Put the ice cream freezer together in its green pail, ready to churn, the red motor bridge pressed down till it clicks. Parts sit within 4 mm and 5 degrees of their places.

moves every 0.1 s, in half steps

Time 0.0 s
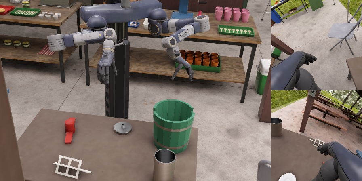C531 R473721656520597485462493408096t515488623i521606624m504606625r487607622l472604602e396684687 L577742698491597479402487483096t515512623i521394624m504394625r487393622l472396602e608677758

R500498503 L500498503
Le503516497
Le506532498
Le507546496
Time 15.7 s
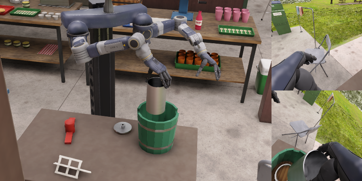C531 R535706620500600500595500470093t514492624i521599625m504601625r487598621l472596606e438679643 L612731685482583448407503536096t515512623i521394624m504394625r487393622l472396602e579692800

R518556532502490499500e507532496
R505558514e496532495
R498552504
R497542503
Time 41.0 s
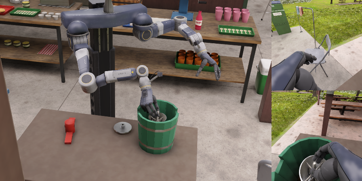C531 R537755623552584483469500405020t515529624i524564626m507564626r490541561l478540557e442727651 L611731685482583448407503536096t515512623i521394624m504394625r487393622l472396602e579692799

Rr500500502
Rr500500502
Rr500500502l501500501
Rr500500502
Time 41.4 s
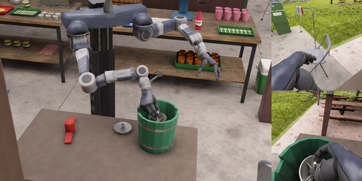C531 R537755623552584483469500405020t515529624i524564626m507564626r490541564l478540558e442727651 L611731685482583448407503536096t515512623i521394624m504394625r487393622l472396602e579692799

Rl500499501
Rr500499501l500499501
Rr500499501
R497494500t500496500i500504500m499504500
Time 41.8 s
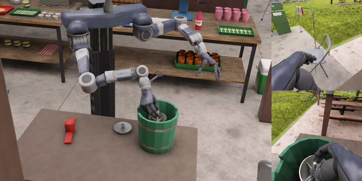C531 R537755623552584483469500405020t515529624i524564626m507564626r490540566l478539560e442727651 L611731685482583448407503536096t515512623i521394624m504394625r487393622l472396602e579692799

R497476500t500493500i500507500m499507500
R496452501
R491426505500496503500e505464485
R482416513500492506500t500497500i500502500m500502500e500458482
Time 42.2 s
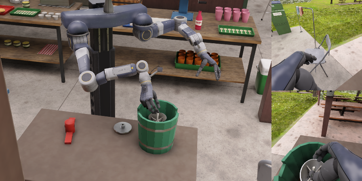C531 R536745623551584484470500404033t515523624i524571626m506571626r490540566l478539560e443723649 L611731685482583448407503536096t515512623i521394624m504394625r487393622l472396602e579692799

R463438522498482510500t500490500i500509500m500509500e480474483
R448468532498474515500t500491500e456490483
R441486536497470518500e447496485
R441496536497468518500e448498489
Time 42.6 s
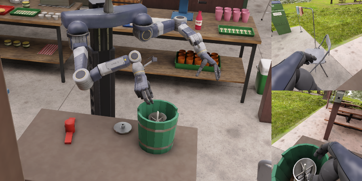C531 R526736629544589491488496401050t515514624i524580626m506579626r490540566l478539560e435719645 L611731685482583448407503536096t515512623i521394624m504394625r487393622l472396602e579692799

R441500536496468520500e447498491
R442500537496468520500e448496492
R444500536497470518500
R444504536497470518500
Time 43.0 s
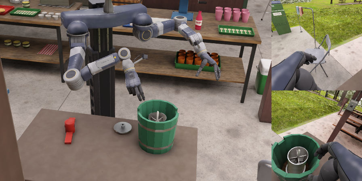C531 R513736638532595497513492401052t515513624i524580626m506580626r490540566l478539560e423718644 L611731685482583448407503536096t515512623i521394624m504394625r487393622l472396602e579693799

R444514536497468518500
R445528535497470518500e449504505
R450546533496470520500e446508508
R453564531497470518500e444518515
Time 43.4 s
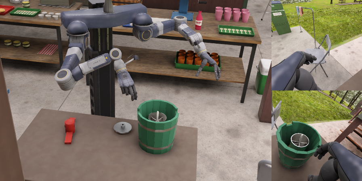C531 R501743646518598500537493407052t515513624i524580626m506580626r490540566l478539560e411720645 L611731685482583448407503536096t515512623i521394624m504394625r487393622l472396602e579692799

R460580527498472515500e445528522
R466590522498476515500e452530524
R473598518498480513500e460528524
R479600513498484510500e467528523
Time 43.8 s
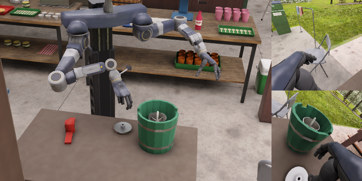C531 R493763651507600501555497416052t515513624i524580626m506580626r490540566l478539560e400726650 L611731685482583448407503536096t515512623i521394624m504394625r487393622l472396602e579693799

R484596509499486508500e474526522
R487590509498486507500e480522520
R488570508497490505500e488514513
R491548505498494504500
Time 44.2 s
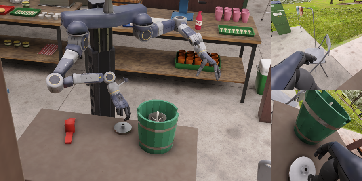C531 R490783652501600500563499422052t515513624i524580626m506580626r490540566l478539560e396731654 L611731685482584448407503536096t515512623i521394624m504394625r487393622l472396602e579693799

R495524504
hold
hold
hold
R497516500500498500500t500503500i500498499m500498499
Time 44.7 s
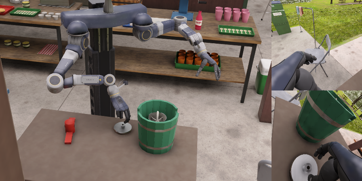C531 R490786653500600500564500423052t515513624i524580626m506580626r490540566l478539560e396732655 L611731685482583448407503536096t515512623i521394624m504394625r487393622l472396602e579693799

R497534500t500509499i499495499m500496499r500500499l501500498
R498542501t500504500i500498500m500498500r500501500l501500500
R498544501t500509499i500496500m500496499r500500498l500501498
R497536500t500497500i500501500m500500501r500500501l500500501
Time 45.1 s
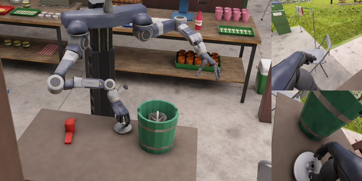C531 R490795653500600500565500424042t515520624i524576625m506577625r490541565l479539559e395735657 L611731685482583448407503536096t515512623i521394624m504394625r487393622l472396602e579693799

R497526500i500501500
R498512501t500495501e503500497
Rm500501500
hold
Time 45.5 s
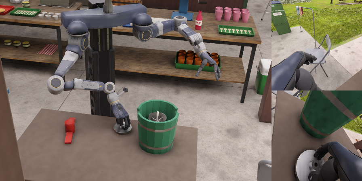C531 R490798653500600500565500424046t515517624i524577625m506577626r490540566l479539560e396736658 L611731685482583448407503536096t515512623i521394624m504394625r487393622l472396602e579693799

hold
Rt500505500i500496500m500495500
Ri500495500
Rt500505500i500495500m500494500
Rt500505500i500495500m500494500
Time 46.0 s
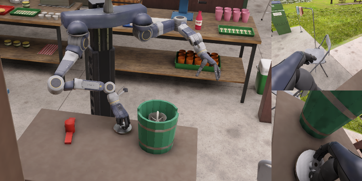C531 R490798653500600500565500424037t515521625i524573625m506572626r490540566l479539560e396736658 L611731685482583448407503536096t515512623i521394624m504394625r487393622l472396602e579693799

Rt500504500i500495500m500494500
Rt500505500i500495500m500494500
Rt500505500i500495500m500494500
Rt500505500i500495500m500494500
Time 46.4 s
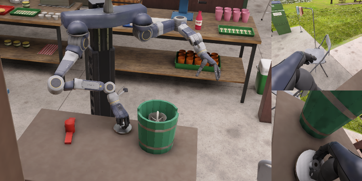C531 R490798653500600500565500424025t515526625i524566625m506565626r490540566l479539560e396736658 L611731685482583448407503536096t515512623i521394624m504394625r487393622l472396602e579693799

Rt500500499i500495500m500499499
Rt500505498i500498499m500497498
Rt501516496i499495498m500492497r500500498l500501498
Rt502525493i499492497m500489496r500500497l501500497
Rt501520495i499493498m500491497r500500497l501500497
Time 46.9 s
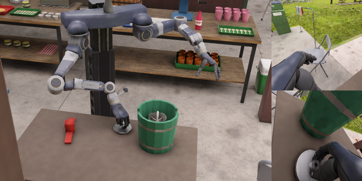C531 R490798653500600500565500424021t516528624i524564625m506564626r490540564l479539558e396736658 L611731685482583448407503536096t515512623i521394624m504394625r487393622l472396602e579693799

Rm500490496r500500497l501500497
Rr500500497
Rr500500497l500500498
Rr500500497l500500498
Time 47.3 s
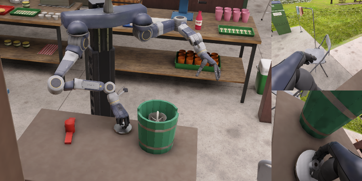C531 R490798653500600500565500424021t515528624i524564625m507564626r490540561l479539555e396736658 L611731685482583448407503536096t515512623i521394624m504394625r487393622l472396602e579693799

R498496501
R498476501r500501497l500501498
R500450500
R500424500
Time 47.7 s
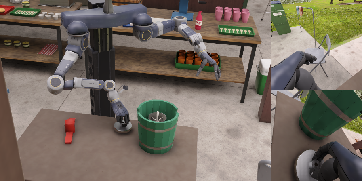C531 R490793653500600500564500424021t515528624i524564625m507564626r490541558l479540553e395735657 L611731685482584448407503536096t515512623i521394624m504394625r487393622l472396602e579693799

R502404499t501519494i498492498m499489496r500501499l500501499e506462473
R502394499501502502500t502522493i498491497m499488495e514454467
R502394499t502524492i498489497m499487495r499501499l500501499e518456469
R503394497500502500500t502525491m499486494r499501499e520456472
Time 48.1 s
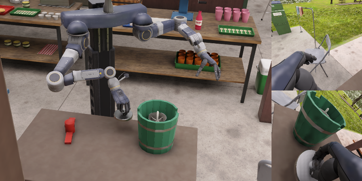C531 R491771652500600500564500423021t516528624i523564625m506564626r490542557l478541552e398726650 L611731685482583448407503536096t515512623i521394624m504394625r487393622l472396602e579693799

R503392497e523454472
R504392499i499489496r500501499e526450472
R509396495500502500500e532448472
R525404483e543444473
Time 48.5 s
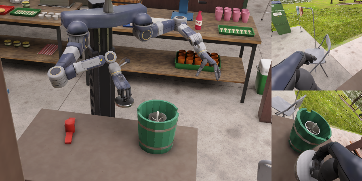C531 R492747651500600500563500422020t516529624i524564625m505564626r490543556l478542551e404715644 L611731685482583448407503536096t515512623i521394624m504394625r487393622l472396602e579693799

R544418472500504500500
R567446458
R583476449500504500500
R587494445e570482495
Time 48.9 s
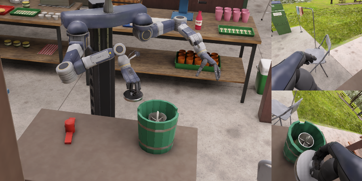C531 R507735642499600501561501421020t516529624i524564625m505564626r490543556l478542551e419706640 L611731685482584448407503536096t515512623i521394624m504394625r487393622l472396602e579692799

R587500445499504498500e565484499
R586500443e573486505
R586504443499504498500e572488509
R580514446e570494513
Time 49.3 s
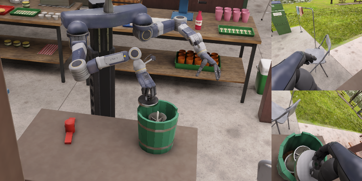C531 R527735630499600501559502419020t516529624i524564625m505564626r490543556l478542551e435702641 L611731685482584448407503536096t515512623i521394624m504394625r487393622l472396602e579692799

R568524454e561500515
R543534470497502497500
R517538486
R500526494
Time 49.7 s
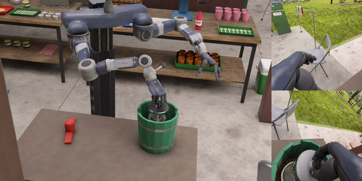C531 R538742623500600501558501419020t516529624i524564625m505564626r490543556l478542551e444704644 L612731685482584448407503536096t515512623i521394624m504394625r487393622l472396602e579692799

hold
hold
hold
hold
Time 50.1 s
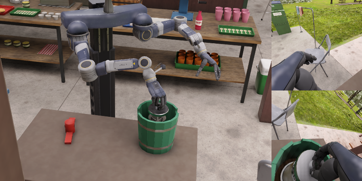C531 R538743623500600500558500418020t516529624i524564625m505564626r490543556l478542551e444705644 L611731685482583448407503536096t515512623i521394624m504394625r487393622l472396602e579692799

Rt500524491m501486494
R496504501498500501500
R495516504
R497522505497500500500
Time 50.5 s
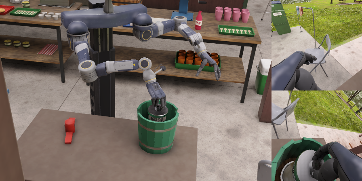C531 R538746623500600500558500418020t515528624i524563625m507564626r490543556l478542551e444706644 L611731685482583448407503536096t515512623i521394624m504394625r487393622l472396602e579692799

R497520503497500500500
R496518501498500501500
R496518501t503525492
R496518501
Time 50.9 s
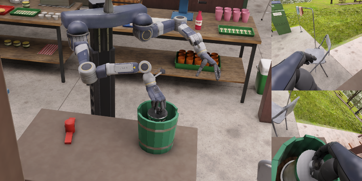C531 R538750623499600498558499418021t515528624i524563625m507564626r490543556l478542551e444708644 L611731685482583448407503536096t515512623i521394624m504394625r487393622l472396602e579692799

R496518501
R497518503
R497518503e498506501
R496516501e500502500
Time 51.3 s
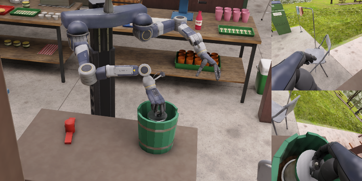C531 R537755623499600498558499418021t515528624i524563625m507564626r490543556l478542551e443710645 L611731685482583448407503536096t515512623i521394624m504394625r487393622l472396602e579692799

R496514501
R497512503
R497506503
hold
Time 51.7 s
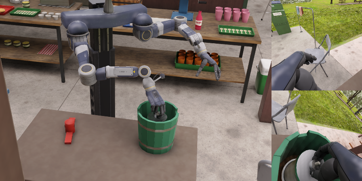C531 R537757623499600498558499418021t515528624i524563625m507564626r490543556l478542551e443711645 L611731685482583448407503536096t515512623i521394624m504394625r487393622l472396602e579693799

hold
R497510503
R497522503
R496530501
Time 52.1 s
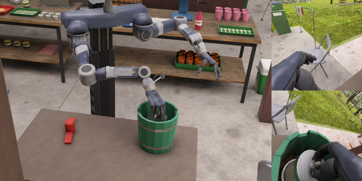C531 R538757623500600498558498418020t515528624i524563624m507564625r490543556l478542551e443712645 L611730686482583448407503536096t515512623i521394624m504394625r487393622l472396602e579692799

R496538501
hold
R496540501
hold
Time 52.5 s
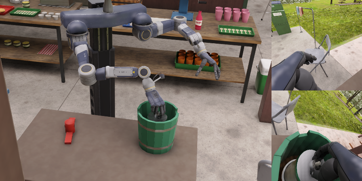C531 R538757623500600498558498418020t515529624i524563624m507564625r490543556l478542551e443712645 L611731686482583448407503536096t515512623i521394624m504394625r487393622l472396602e579693799

R496536501
R496528501
R496516501
R496506501
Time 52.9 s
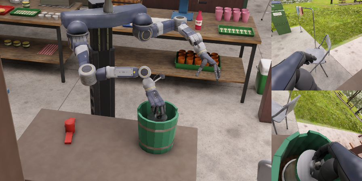C531 R538757623499600498558499418020t515528624i524563624m507564625r490543556l478542551e443712645 L611731685482583448407503536096t515512623i521394624m504394625r487393622l472396602e579693799

R494498502
R494496502
hold
hold
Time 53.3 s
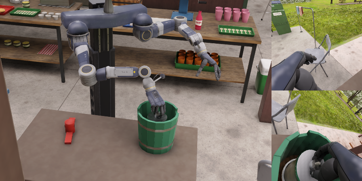C531 R538757623499600499558499418020t515528624i524563625m507564625r490543556l478542551e443712645 L612731685482584448407502536096t515512623i521394624m504394625r487393622l472396602e579693799

Rt501513497i499495499m499493498 L473498497500504500500t500492501i500508501m500508500r500508500l500506503
Rt499500500i500499500m500499500 L448498489500510500500t500489501i500512501m500512500r500512500l500509505
Rt500498500i500501500m500501500 L425498484500514500500t500493501i500507501m500511500r500511500
Rt500497500i500502500m500502500 L408500480500518500500t500495500i500504500m500505500r500505500l500501501
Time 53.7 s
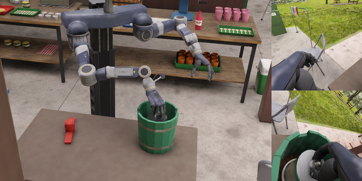C531 R537757623499600498558499418024t515526625i525565625m507566626r490543556l478542551e443712645 L599731683478583450410502543082t515503624i521404626m504405625r488405622l472404607e579692799

Rt500497500i500504500m500503500 L398500477500520500500t500495501i500502500m500501500r500502500l501502501
R497496500t500493500i500508500m500508499r500499502l500499501 L395500477500520500500t500485501i500507500m500502500
R497476500t500489500i499515500m500514499r500497503l500499504e503484497 L397500476498520501500t500497500i500501500
R496450501i499510500m500510499r500498506l500499503e503472495 L395500474500522503500t500490500i500505501m500504500
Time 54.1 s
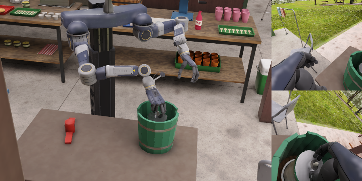C531 R537753623499600499558499418045t515518625i524577625m507577625r490540558l478541553e443710645 L576731677470583453418502557070t515494625i521409626m504407625r488406622l473405607e581692796

R492426499r500499504l501499505e502464493 L395500477501522502500t500507499i500497500m500499500
R482414497l501499504e492462491 L395500477500520500500
R449430494r500500502l500500503e463470485 L394500476498520501500m500498500
R417454487r500500502l500500502e430486481 L394500476501520502500
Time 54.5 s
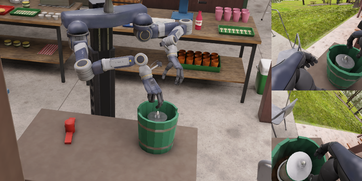C531 R530738622499600498558499418050t515514624i524579625m507580625r490540562l478540558e439703642 L553731672462583459428501569077t515499624i521407626m504407625r488406622l473405607e586692785

R399476482r500500502e412502484 L394500476501520502500
R394492481r500500502e406514492 L395500474500522500500
R394498481r500500502l501500501e404516499 L397502476498522501500
R395498483r500500502e405514506 L397502476498520501500
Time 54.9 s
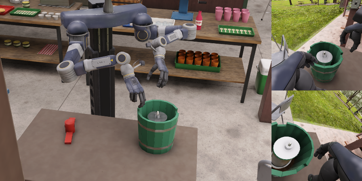C531 R507735617499600498558499418050t515514624i524579625m507580625r490540565l479540559e418705640 L529732667456583466440501580077t515499624i521407626m504407625r488406622l473405607e591693766

R396498484e406516513 L395500477500520500500
R395496483e406514521 L395500477501520502500
R395496483l500499500e412514527 L397500476501520502500
R395496483e413514534 L397500476498520501500
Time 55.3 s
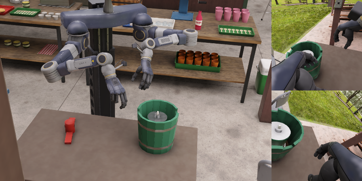C531 R483735613500600498558499418050t515514624i524579625m507580625r490540566l479539560e396708645 L506732661450583474453500588077t515499624i521407626m504407625r488406622l473405607e588693740

R395496483e418514540 L397500476498520501500
R395496483e420516546 L395500477500520500500
R398498483e430516548 L395502477500520500500
R398498483e436514551 L397502476498522501500
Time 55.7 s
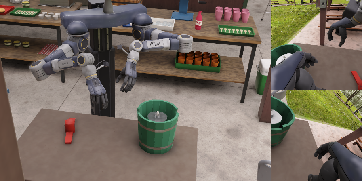C531 R460734609499600498558499418050t515514624i524579625m507580625r490540566l479539560e378712655 L482732656447582482468500595077t515499624i521407626m504407625r488406622l473405607e578693717

R398496483e443514553 L398504477500522503500
R396496484e447512555 L399510479500520503500
R396496484e454510554 L402520479498522501500
R399496485e461508550 L404530478498522501500
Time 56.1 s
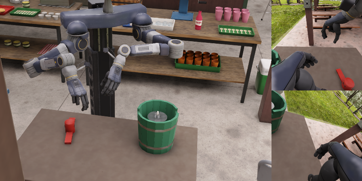C531 R436734605500600498558499418050t515514624i524579625m507580625r490540566l479539560e365715668 L459736651443582491484500599077t515499624i521407626m504407625r488406622l473405607e563695701

R399496485e469508546 L409542478498522501500
R399496485e473506542 L413552480498524501500
R402496485e478502535 L420562482498524501500
R410496485e482500529 L427570484500522503500
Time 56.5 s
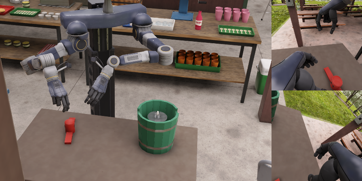C531 R414733601500600498558499418050t515514624i524579625m507580625r490540566l479539560e359716678 L440749646442582502503500600077t515499624i521407626m504407625r488406622l473405607e549702692

R430496490 L436576484500522503500
R452496494 L442582485498522501500
R477498498 L446582486498520501500
L451576487498518501500
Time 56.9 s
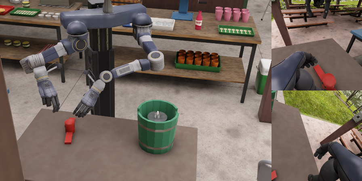C531 R405733599499600498558499418050t515514624i524579625m507580625r490540566l479539560e357716682 L426767643443581512519500598077t515499624i521407626m504407625r488406622l473405607e536709688

L462560490498514501500
L476540494498510501500
L490520498
hold
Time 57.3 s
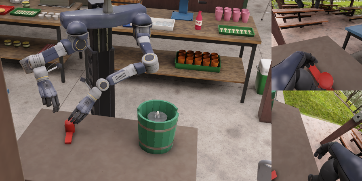C531 R405733599499600498558499418050t515514624i524579625m507580625r490540566l479539560e357716682 L421775642443581515526500597077t515499624i521407626m504407625r488406622l473405607e528712687

L501498502500500500500
hold
R500498503
hold
hold
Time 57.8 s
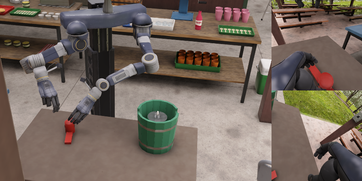C531 R405733599499600498558499418050t515514624i524579625m507580625r490540566l479539560e357716682 L421775642443581515526500597077t515499624i521407626m504407625r488406622l473405607e528712687

R503498503 L504498505
R504498505 L505498506
R504498505
hold
hold
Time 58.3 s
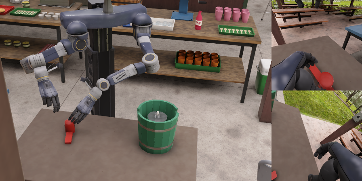C531 R405733600499600498558499418050t515514624i524579625m507580625r490540566l479539560e357717682 L422775642443581515526500597077t515499624i521407626m504407625r488406622l473405607e529712687

L494514505t500499500r500504500l500503501
L487530506t500489501i500504501m500503500
L482544507t500497500i500502500
L481550509t500491500i500504500m500503500
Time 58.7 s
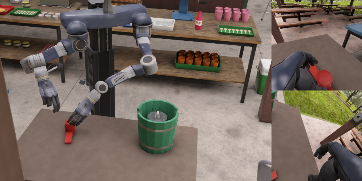C531 R405733600499600498558499418050t515514624i524579625m507580625r490540566l479539560e357717682 L419781643443581515526500597069t515493625i521409626m504409625r488410622l473408608e525716688

L479550510t501479498i500511500m500506500
L481544509t500501500i500499500m500501500
L485532508t500510500i500497499
L488520505t499515500i500495499
